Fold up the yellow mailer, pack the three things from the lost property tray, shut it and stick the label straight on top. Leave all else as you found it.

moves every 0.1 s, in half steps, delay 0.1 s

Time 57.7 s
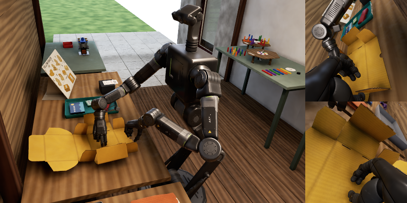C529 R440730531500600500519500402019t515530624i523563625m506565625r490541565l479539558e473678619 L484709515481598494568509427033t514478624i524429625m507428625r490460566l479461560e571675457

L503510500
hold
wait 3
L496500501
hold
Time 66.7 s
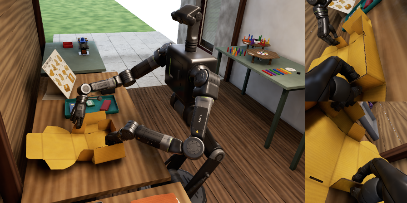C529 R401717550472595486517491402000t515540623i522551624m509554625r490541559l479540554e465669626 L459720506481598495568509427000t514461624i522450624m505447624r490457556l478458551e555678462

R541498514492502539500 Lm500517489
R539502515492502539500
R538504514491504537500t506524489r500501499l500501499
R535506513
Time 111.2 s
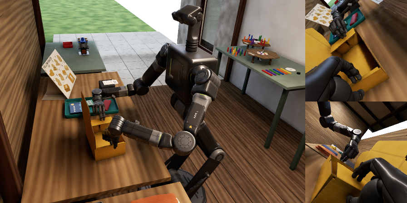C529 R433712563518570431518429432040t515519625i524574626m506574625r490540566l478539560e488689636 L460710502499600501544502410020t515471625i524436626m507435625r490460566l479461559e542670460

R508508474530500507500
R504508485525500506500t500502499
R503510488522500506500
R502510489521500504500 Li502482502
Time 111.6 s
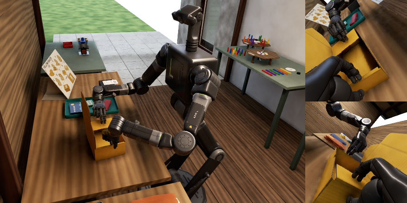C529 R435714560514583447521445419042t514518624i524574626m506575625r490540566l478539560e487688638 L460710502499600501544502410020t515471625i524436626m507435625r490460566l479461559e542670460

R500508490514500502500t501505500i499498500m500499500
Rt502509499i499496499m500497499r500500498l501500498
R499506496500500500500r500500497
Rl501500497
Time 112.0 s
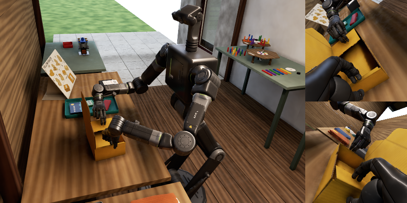C529 R435715559512588454522453415040t514517624i523572625m506574625r490540565l479539559e486687638 L460710502499600501544502410020t515471625i524435625m507435625r490460566l479461559e542670460

Rm500499500r500500497
R501504494l500501498
R499506496503500500500t501507500r500501498
R496508495512500503500m500499500r500501500
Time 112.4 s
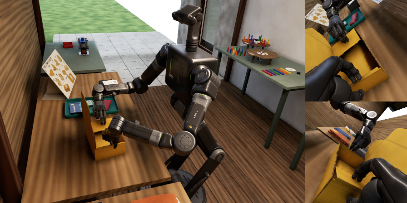C529 R435715559511588454522453415038t514518624i523571625m506573624r490540562l479539556e486687638 L460710502499600501544502410020t515471625i524436625m507435625r490460566l479461559e542670460

R495510494518500504500l500500501 Li501482502
R496512495515500504500
R498512497508500501500
R497514500m500499500
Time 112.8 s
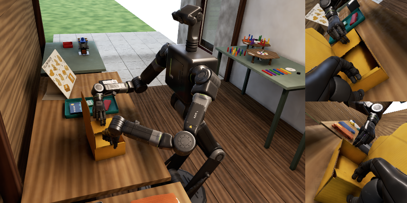C529 R434716559509593463523462410035t515521624i523571625m506572624r490541562l479540556e484686639 L460710502499600501544502410020t515471625i524435625m507435625r490460566l479461559e542670460

R497518502
R497524502t500505499i500497500m500497500 Lm499500500
R497526502 Li501483503
R497526502i500497500m500497500
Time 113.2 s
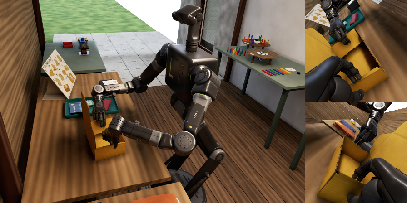C529 R434719560509593464523463410032t515523624i523570625m506571624r490541562l479540557e485686639 L460710502499600501544502410020t515470625i524435625m506435625r490460566l479461559e542670460

R498530501t500504500r500499501 Li502484503
R498536501
R500538500508500497500t501505500 Lm501500500
R500540500518500501500 Li502485502
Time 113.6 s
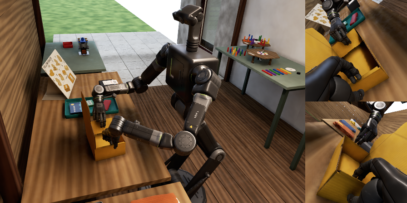C529 R434720560506593463524462411031t515523624i523568625m506570624r490542560l479540557e485686638 L460710501498600501544502410021t515471625i524434626m506435625r490460566l479461559e542670460

R502540499525500504500
R503542498528502504500
R503542498523502500500t500507499i500498500m500498500 Li502485502
R503540500515500496500t500508499i500497500m500497500 Li502485502
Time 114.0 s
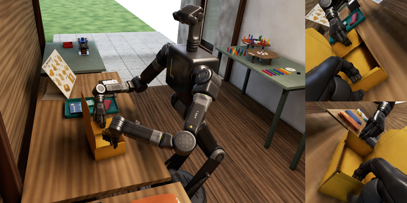C529 R433720559499597476525477406029t516524624i523567625m506569624r490541557l478540557e484686639 L460710502498600501544502410020t515471625i524435625m507435625r490460566l479461559e541670460

Rt500509498m500496499r500500505 Li502485503
Rt500510498i500496499m500496499l501500499
Rt500512497i500496499m500496499 Li502485503
Rt500513497i500496499m500496499r500499505 Li502485502
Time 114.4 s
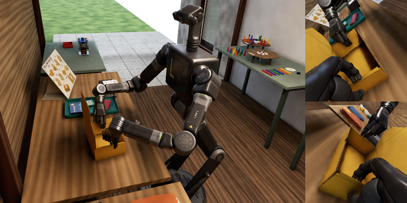C529 R433721559497598479526481405025t516525624i523564624m506566624r490542556l479540556e483685639 L460709502498600501544502410020t515471625i524435626m507435625r490460566l479461559e541670460

Rt500514497
Rt501515496i500497499m500497499l500500499
R502532503502500489500t501516496m500497499r500499504
R501518504501500484500t501517496i499496500m500496499
R499506506497500482500t501518495i499496499l500501499
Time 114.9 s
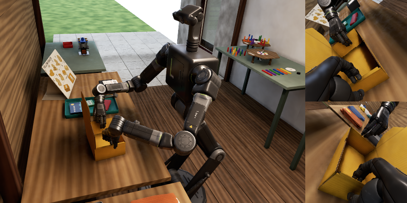C529 R433721559498598479526481405022t516526624i523562624m506564624r490543556l479540555e483685639 L460710502498600501545502410020t515471625i524435625m507435625r490460566l479461559e541670460

R499498508491500484500t502520494i499494499m500494498
R497492510488500487500t503523494i499493498m500493498
R497492510484500489500t504523493m499492497r500499501
R496492508486500491500t504523493i499491497m499490497l501500499 Li501486502
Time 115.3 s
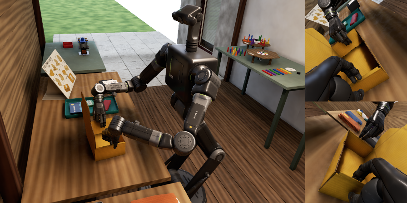C529 R434720560505597475525475406019t514528624i523561624m507564624r490542560l478541554e483685639 L460710502499600502544502410020t515471625i524435625m507435625r490460566l479461559e542670460

R496496508488502494500t504523492i499489496m499488495r500500499
R495500506t504524492i499488496
R496504505t505525491i498487496m499486494
R495506504499500498500t505526491r500500499
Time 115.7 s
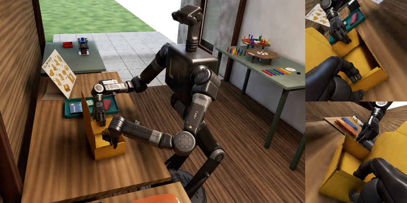C529 R434719561508594468524467409017t514531624i524561624m506564625r490542559l479541554e484686640 L460710502499600502544502410020t515471625i524435625m507435625r490460566l479461559e542670460

R496510505t505527489i498486495m499485493l500500499 Li500487503
R496518505
R496524505t505529488i498485494m500484492r500500499l500501499
R495528504504502499500
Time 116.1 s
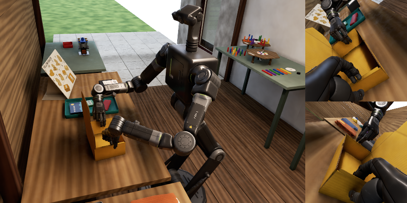C529 R434720561508594467524466409015t514531624i524560625m506563625r490543559l479541553e484686639 L460710502499600502544502410020t515471625i524435626m507435625r490460566l479461559e542670460

R497530502511502502500t505530487i497484494m499483492r500500498
R497532502518502504500t504532486i497485494m499485493l500500499 Li501488502
R498532501521502504500t504533485m499484493 Li502488502
R498532501521502504500
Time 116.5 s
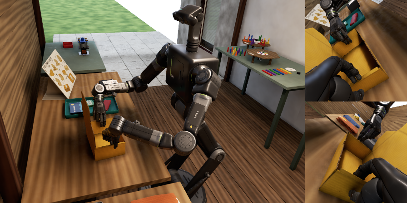C529 R433720561504596472525472408013t515532623i524559624m506562624r490544557l478542552e484685640 L460709502498600501544502410020t515471625i523435626m507435625r490460566l479461559e541670460

R498534501t504533484i497485494m499485493r500499499 Li502488501
hold
hold
Li502489502
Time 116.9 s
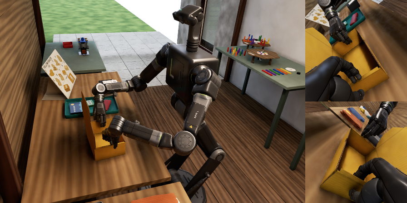C529 R433720561500598479526480406010t515533623i522557624m507559624r490544556l478541551e483685640 L460710502498600501545502410020t515471625i524435625m507435625r490460566l479461559e541670460

hold
Rt504532486i499487495
R498534504504502495500
R500534503510502497500t504530486i499488495m498488494 Li501490503
R500534503518502501500t503529488i498490496m498489495
R500536500526502505500t503527489m498490495
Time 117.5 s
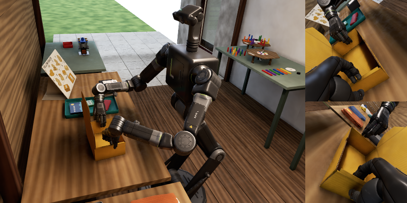C529 R433720561498598482526484405009t516534623i524556624m507559624r490544556l478541551e482684640 L460710502498600501545502411020t515471625i524435625m507435625r490460566l479461559e541670461

R500536500529502505500
R500536500522502503500i498492497l500501500
R501534502t502524490m500492496
hold
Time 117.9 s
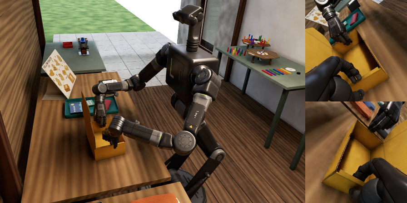C529 R433721562492600497526499404005t516536623i523554623m505557623r490543554l478542551e480683639 L460710502498600501545502411020t515471625i524435626m507435625r490460566l479461559e541670460

hold
R501534502504500495500t501521491i499495498m500494497 Li502489502
R501534502506500495500t501517494i499497499m500496499
R501536502508502497500t501515495i500498499m500498499
R501536502508502497500t500513496i500499500
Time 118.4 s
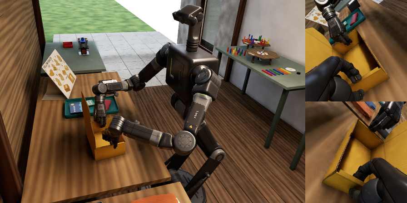C529 R433721562492600498527500404005t517536623i523554623m506557623r490543554l478542551e480683638 L460710502498600501545502411020t515471625i524436626m507435625r490460566l479461559e541670460

Rt500511497i500499500m499499500
R502536503506500495500t500510497i500501500 Li501489501
R502536503
Rt500510497m500500499
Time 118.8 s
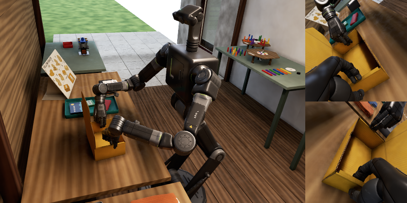C529 R433721561490599500526502404006t516535623i523555623m506557623r490543553l478542551e480683638 L460710502498600501545502411020t515471625i524435626m507435625r490460566l479461559e541670460

Rt500509497
hold
Li501490503
R502524503t500505499r500500501
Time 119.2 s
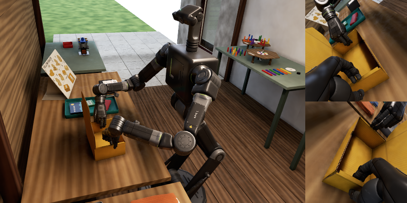C529 R433722561489599500526503404007t516534623i523555623m506558623r490543553l478542551e480683638 L460710502498600501545502410020t515471625i524435625m507435625r490460566l479461559e541670460

R502512503t500501500 Lm499500501
R502506503t500499500i500501500m500501500
R502504503t500498500i500502500m500502500
R501484504t501498500i500503500m500503500
